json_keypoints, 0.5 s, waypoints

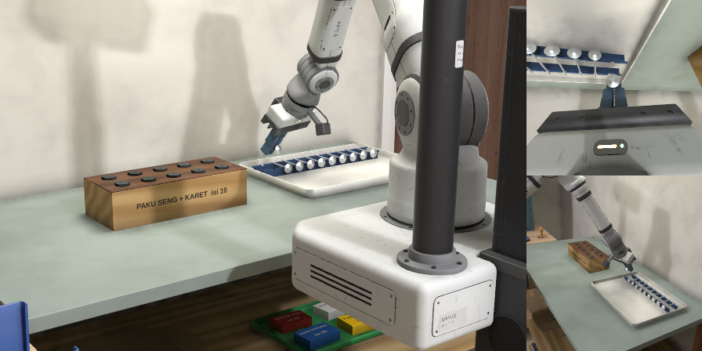R 696 -153 66, 58 13 -80, -23 97 -1, 2. Base. Camera -813 948 506, 78 -56 -26, -58 -81 0
{"arm": {"points": [626.7, -169.0, 162.7, 699.0, -164.1, 66.5, 693.9, -142.5, 66.3]}, "base": [0.0, 0.0, 0.000]}

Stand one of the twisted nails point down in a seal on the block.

{"arm": {"points": [646.6, -177.3, 208.2, 696.7, -160.0, 100.1, 686.4, -142.6, 100.0]}, "base": [0.2, 0.0, 0.000]}
